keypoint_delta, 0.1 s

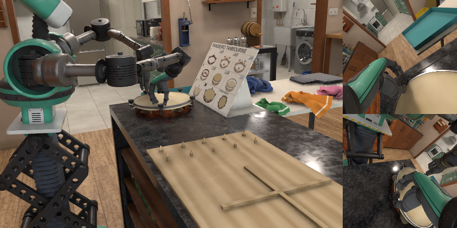R -70 368 1345, -2 100 4, -79 -4 61, 35, tips 15 22 124, 24 72 125, 6 71 125, -10 40 66, -22 39 59. L -150 369 1610, -1 100 4, 33 4 -94, 35, tips 15 -22 124, 23 -72 125, 6 -72 125, -10 -40 66, -22 -39 60. Base. Camera 444, -2 30 95, 100 6 0

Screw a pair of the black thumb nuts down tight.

R501507497484499512517500487t500511500i500489500m500489500r500500500l500500500 L497506496494499518506500484t500492500i500509500m500507500r500500500l500500500 B500500500
